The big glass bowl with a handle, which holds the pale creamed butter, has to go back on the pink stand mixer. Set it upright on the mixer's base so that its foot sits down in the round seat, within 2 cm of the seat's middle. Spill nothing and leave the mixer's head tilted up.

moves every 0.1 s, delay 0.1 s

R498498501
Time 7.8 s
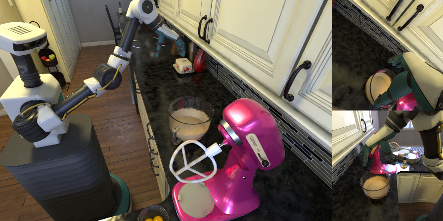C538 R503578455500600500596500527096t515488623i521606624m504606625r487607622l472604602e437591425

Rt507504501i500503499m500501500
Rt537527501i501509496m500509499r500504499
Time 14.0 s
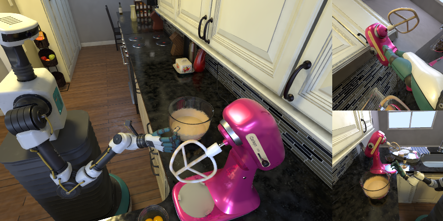C538 R510637388591481538533474409000t565596580i523580605m505584611r487578606l469568591e394687358

R506517504517503511500
R505514504515503509500
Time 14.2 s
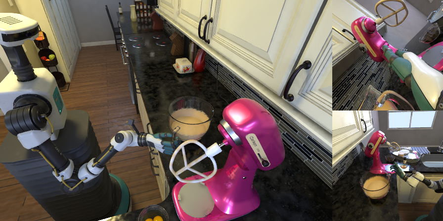C538 R512642388593484533532489406000t565596580i523580605m505584611r487578606l469568591e395687363

R504511504512502507500
R503508504509502505500
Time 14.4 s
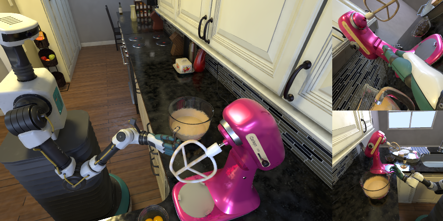C538 R513645388595487529530501405000t565596580i523580605m505584611r487578606l469568591e396687367

R501504503505501503500
hold
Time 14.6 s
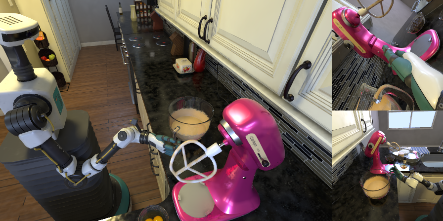C538 R514647389595488528529508405000t565596580i523580605m505584611r487578606l469568591e397687369

R499499501500500501500
R499498501
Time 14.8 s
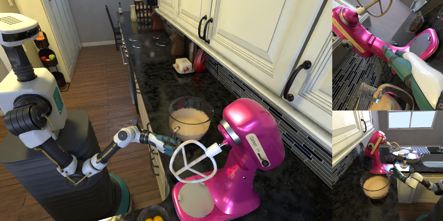C538 R514647389595489528529509405000t565596580i523580605m505584611r487578606l469568591e397687370

hold
R499499503
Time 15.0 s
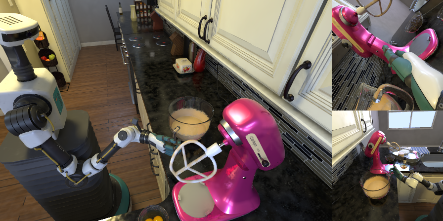C538 R514647389596489527528509405000t565596580i523580605m505584611r487578606l469568591e397687370

R501503509
R504506514
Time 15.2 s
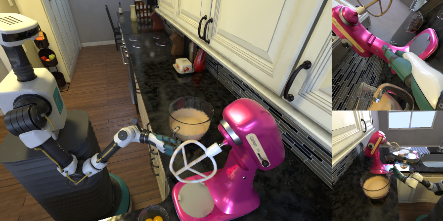C538 R515647390596489527528509405000t565596580i523580605m505584611r487578606l469568591e397687370

R506508519
R506507522
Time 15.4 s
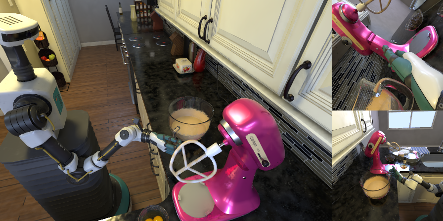C538 R516649393596489527528509405000t565596580i523580605m505584611r487578606l469568591e396688374

R505503522
R504499519
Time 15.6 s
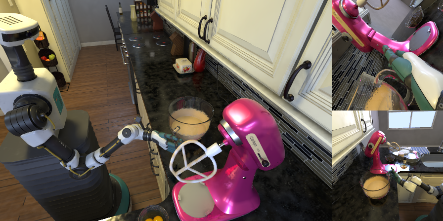C538 R517651396596489527528509405000t565596580i523580605m505584611r487578606l469568591e396687380

R503498515
R502499510
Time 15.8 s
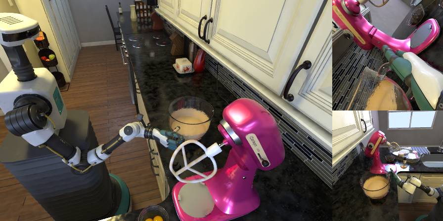C538 R518651401596489527528509405000t565596580i523580605m505584611r487578606l469568591e396687385

R500498505
hold
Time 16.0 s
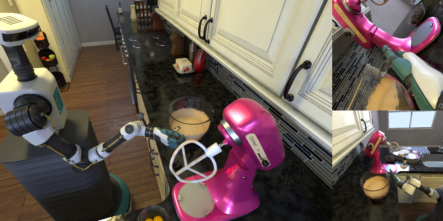C538 R519651403596489527528509405000t565596580i523580605m505584611r487578606l469568591e397686388

hold
hold
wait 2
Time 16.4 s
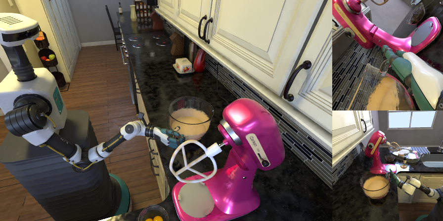C538 R519651403596489527528509405000t565596580i523580605m505584611r487578606l469568591e397686389

R498498501
R497497501
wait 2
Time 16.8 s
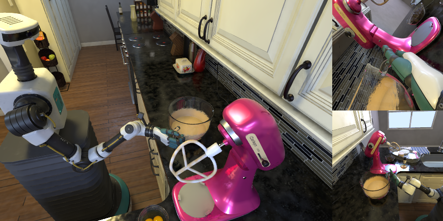C538 R519651403596489527528509405000t565596580i523580605m505584611r487578606l469568591e396686389

hold
Ri500487493m500486492r501486492l501489493
hold
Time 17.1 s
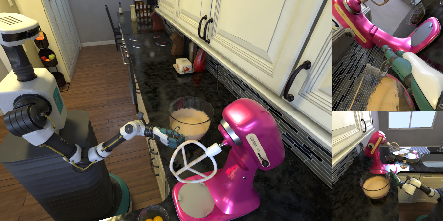C538 R518651403596489527528509405000t565596580i523580605m505584611r487578606l469568591e396686389

R499498501i499488492m500486492r501487492l500496498
R498498501500501500500i499490491m500489490r500490490l499505504
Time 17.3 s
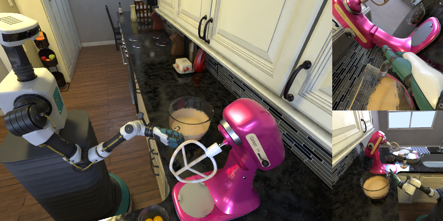C538 R519651403596489528529509405000t565596580i523570600m505573605r487567599l469560586e396686389

Ri500491490m500490490r500491490
Ri500492490m500492489r500492489
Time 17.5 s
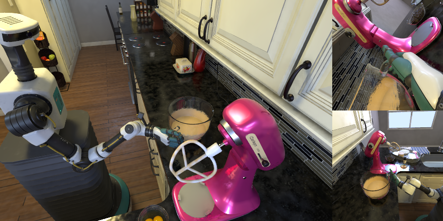C538 R519651403596489527528509404000t565596580i522564595m505566600r488561595l469562587e396686389

Ri500494490m500493489r500494489l500501500
Ri500494490m500493489r501497495
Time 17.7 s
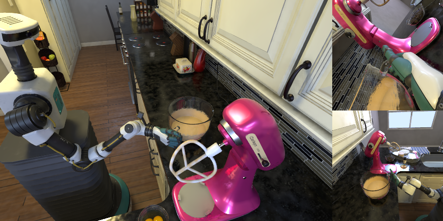C538 R518651403596489527528509404000t565596580i522559588m505560593r487555587l468565590e396686389

Ri500494489m500493488r500501503
Ri500499498m500493488
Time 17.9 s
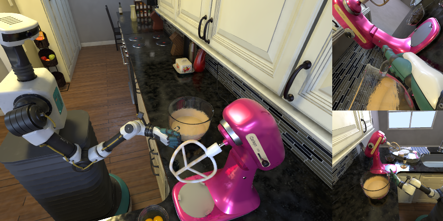C538 R518651403596489527528509404000t565596580i522555581m505556585r488553581l469565589e396686389

Rm500495490r500500501l501498498
Rt499500500i500500499m501500500l501497497
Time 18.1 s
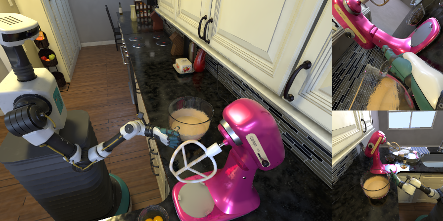C538 R518651403596489527528509404000t565596580i522552577m505551577r488554586l469565589e396686389

Rt498501500i500500499m501500500l500497498
Rt496502500m500500499r500499498l500497498
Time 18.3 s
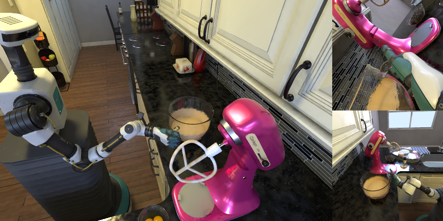C538 R518651403596489527528509404000t564596580i522552578m505550574r488553585l469563587e396686389

Rt495502499i500499498m499500498r500499497l500497498
Rm500500498r500498497l501497498
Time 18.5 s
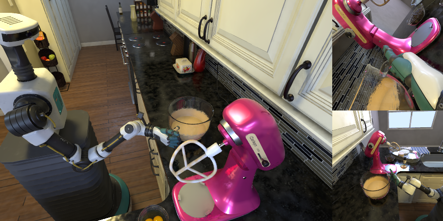C538 R518651403596489527528509404000t563597580i522552578m506551575r488553584l469562587e396686389

Rt497501499m500500498r500499497l501497498
Rt496502499i500499497m500500497r500499498l500497498
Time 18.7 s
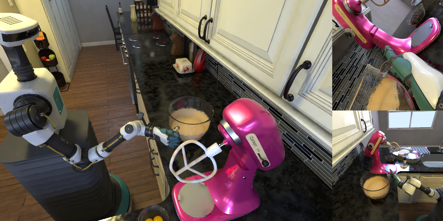C538 R519651403596489527528509404000t559598579i522551577m505551574r488552582l470560585e396686389

Rr500499498
Rt497501499m500500497r500499498
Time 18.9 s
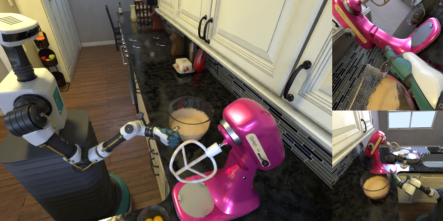C538 R519651403596489527528509404000t558599578i522551576m505551573r488552580l470559584e396686389

Ri500499497r500499498
Rt499500500m500500497r500499498l500499499
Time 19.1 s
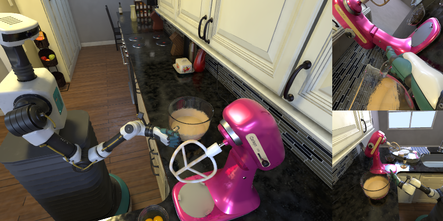C538 R519651403596489527528509404000t555600578i522550574m505551571r488551578l470558584e396686389

R500498500500502500500r500499498
R502498499501504499500i500499497m500500497r500499498l500499499
R506497496502507499500r500499498l500499499
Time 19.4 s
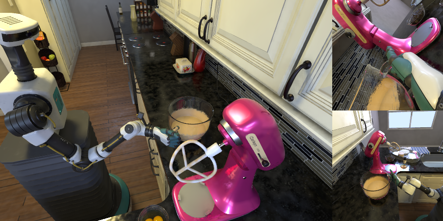C538 R519651402596489526527508404000t555600578i522549573m505550570r488550577l470557584e396686389

R509497492502510500500m500500498r500499498l500499499
R510496490502512499500i500500497m500500498r500499498
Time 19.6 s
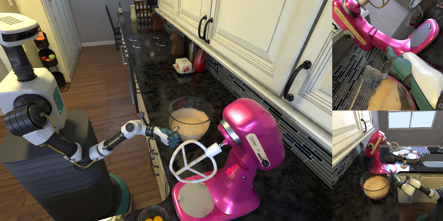C538 R520650402597488522523510403000t554600578i522548572m505550568r488550576l470557583e398685391

R510495490502512499500m500500498r500499498l500499499
R508495491503512499500i500500498m500500498r500499498
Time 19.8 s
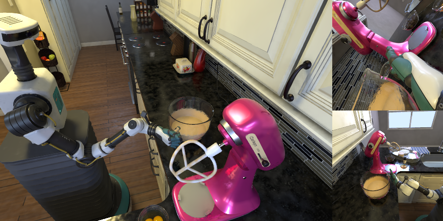C538 R522650399598487514515511402000t554600578i522547570m505549567r488549575l470556582e400684394

R506494491504512499500i501500498m500500498r500499498l500499499
R504493492505513498500i501500498m500500498r500499498
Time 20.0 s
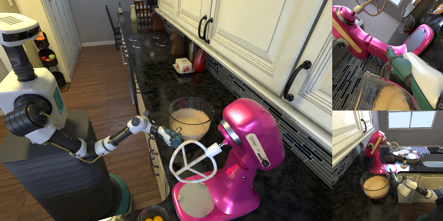C538 R524650397599486505507513401000t554600578i522547569m505548566r488549574l470556582e403682397

R503493491506513498500i500500498m500500498r500500498l500499499
R502492492507511497500i500500498m500501498r500500498
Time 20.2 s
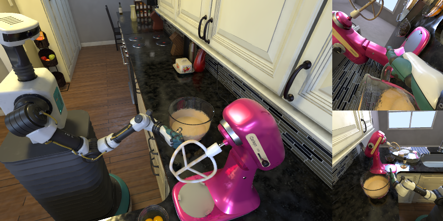C538 R525650395599485496498516401000t554600578i522545567m505548565r488548573l470555581e406680399

R500492494507509497500i500500498m500501498r500500498
R499490496507505496500i501501497m500501498r500500498l500499499
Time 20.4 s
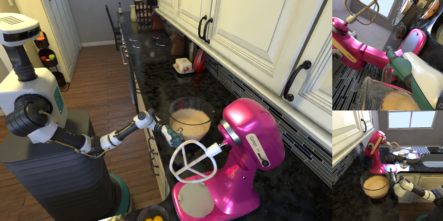C538 R526649392598483487491520402000t554600578i522544566m505547564r488549572l470555581e409678401

R498488497508503496500i501501497m500501498r500500498
R497485498509502494500i501501497m500501498r500500498
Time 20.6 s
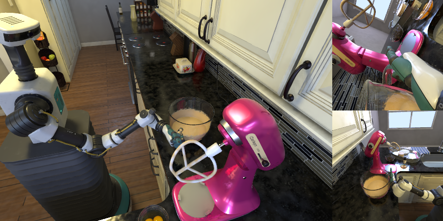C538 R526649391597481483487524404000t554600578i522542565m505546563r488549571l470555581e410677402

R497482499509500493500i501502496m501501498r500500498
R497481499510499493500i502503495m501501497r500500498l500498499
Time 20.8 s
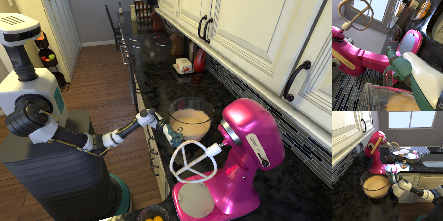C538 R526647391596479480486527405000t554600578i521540564m504545562r488549570l470556580e411676402

R497481498510500493500i502503495r500500498
R498477497511500494500i503504495m500502497r500500498
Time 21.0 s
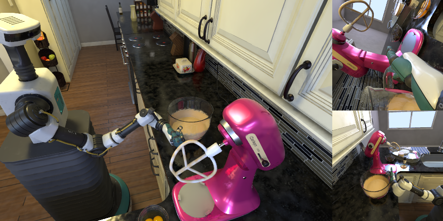C538 R526646391595476481488528405000t554600578i520538563m505544561r488549568l470556580e411677402

R498476496512500496500m500503497r500500498
R497475494512500497500i503506496m501503497r500500498l500497498
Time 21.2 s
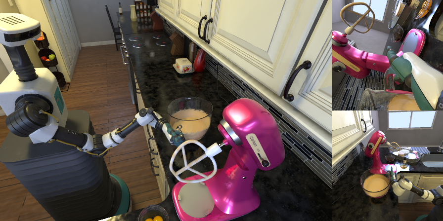C538 R525643390594474481489529405000t554600578i519536561m504542559r488549567l470557580e411676402

R496479492515500496500m501503497r500500498
R494484487517501496500m501503497r500500498
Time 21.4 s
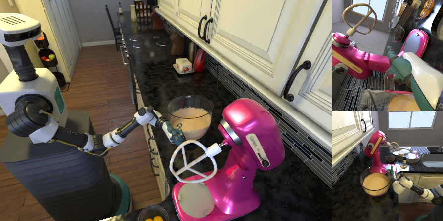C538 R526641389594473480489530405000t554600578i519535561m504542559r488549567l470557580e412676401

R490487482515503496500m501503497l499497498
R484490474513507497500m501503497r500500498
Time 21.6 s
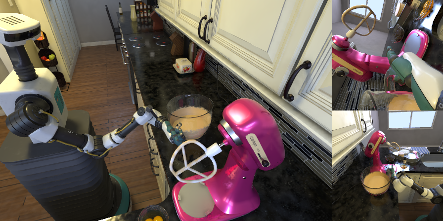C538 R525638386594473479489534407000t554600578i519535560m504541558r488549566l471557579e413676400

R479491468512510498500m501503497
R475491462512512497500m501503497r500500498l499497498
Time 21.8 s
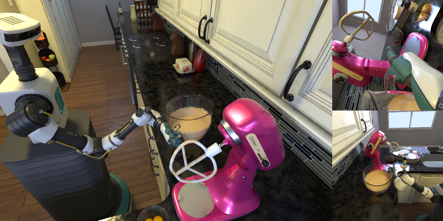C538 R522638381593473475485536408000t554600578i519534560m504541557r488549566l471557579e412678397

R472491459512514497500m501503497
R471492459512515497500m501503497r500500498
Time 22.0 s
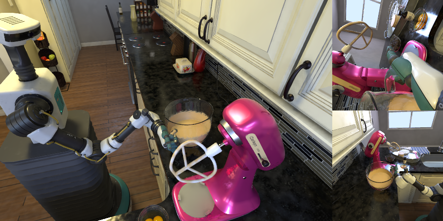C538 R517638373591474467478537410000t554600578i519534560m504541556r488549565l471557578e412679393

R472491460511516496500m501503497l500497498
R474491464511515496500m501503497
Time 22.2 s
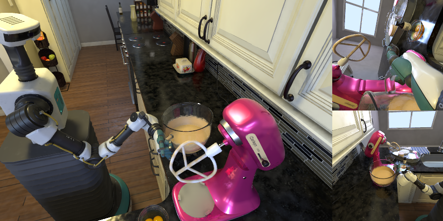C538 R512638364587475458469537412000t554600578i518534559m504541556r488548565l471557578e411681388

R477491469511513495500r500500498
R481492478511510495500l499497498
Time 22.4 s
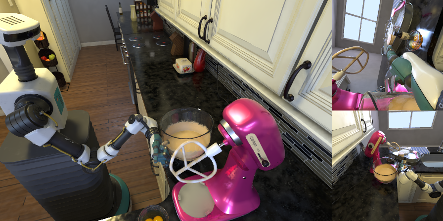C538 R507638356583475450460537416000t554600578i518534559m504541555r488548565l471557577e411681383

R486492485511507494500
R492491493
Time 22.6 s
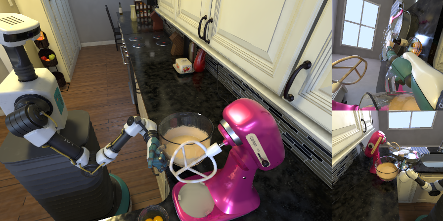C538 R503638350579476444454537419000t554600578i518533559m504541555r488548565l471557577e411682379

R496491498510502493500l499497498
hold
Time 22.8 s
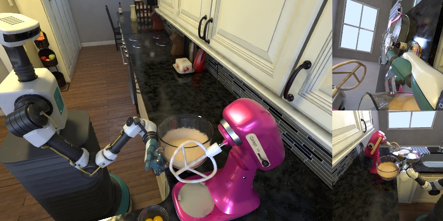C538 R501638348578476441452537421000t554600578i518533559m504541555r488548564l471557576e411682378

R498491500510501493500
Rl499497498
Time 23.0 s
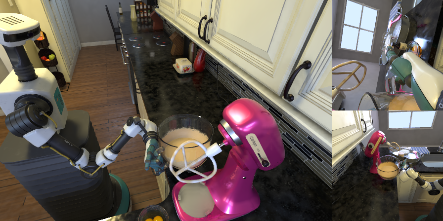C538 R501638348577476441451537421000t554600578i518533559m504541555r488548564l471557575e412681378

R497492500
R497493499512501491500
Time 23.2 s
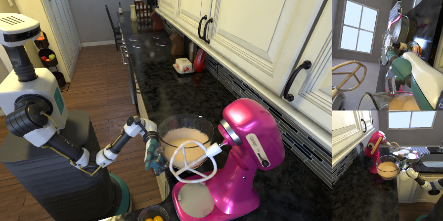C538 R501638348577476441451537421000t554600578i518534559m504541555r488548564l470557575e412681378

R495495493514502490500r500500498l500497498
R494496485515504490500
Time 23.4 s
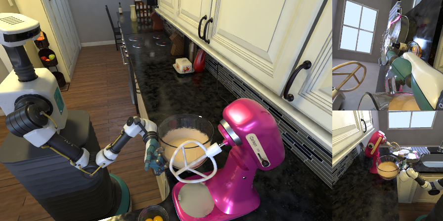C538 R501638348577477440451539422000t554600578i518533559m504541555r488548564l470557574e412681378

R491499476516507490500
R491501471517509490500l499497498
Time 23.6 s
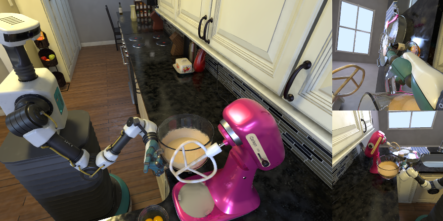C538 R500639345575477437450543425000t554600578i518533559m504541555r488548564l471557574e413681374

R492500470516509490500
R495497473514508491500
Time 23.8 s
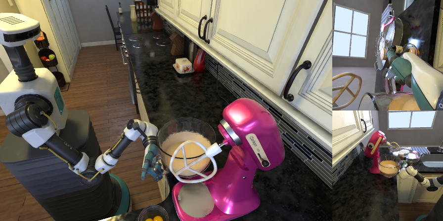C538 R498641339570479432446547430000t554600578i518533559m504541555r488548564l471557573e414680367

R497494476512506492500
R500493478511505492500l500497498
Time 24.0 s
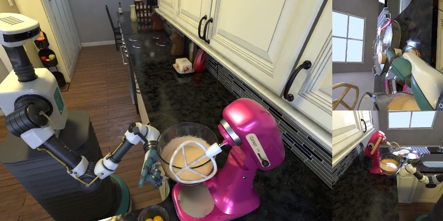C538 R497642332566481427443550435000t554600578i518533559m504541555r488548564l470557573e416678361

R502492477510504492500
R503491476509504492500
